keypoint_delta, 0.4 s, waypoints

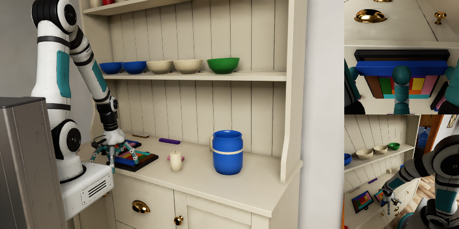R -262 450 1115, 6 100 8, -4 -8 100, 134, tips 0 -119 127, 112 -36 129, 50 68 146, 13 -17 93, -81 -25 146. Base. Camera 489, -1 23 97, 100 6 0

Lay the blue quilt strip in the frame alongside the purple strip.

R501507502500499514501502484t500500501i500500500m494495502r500500500l508504502 B500500500
